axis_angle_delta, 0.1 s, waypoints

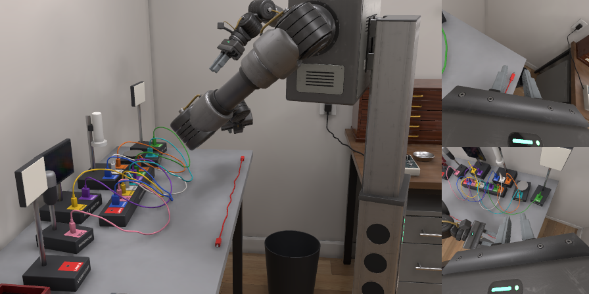R 539 -270 341, 46 54 -71, 76 -65 0, 20. L 430 -206 139, 32 -76 -57, -85 -49 17, 32. Base. Camera -231 1382 625, 39 -87 -31, -91 -41 -2

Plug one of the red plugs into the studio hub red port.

right position: 0.0 0.0 0.0; rotation: -0.87 -0.43 0.25 0.2; gripper: 1.9
left position: -0.7 -2.7 -7.4; rotation: 0.26 -0.61 -0.75 14.9
base: 0.0 0.0 0.0
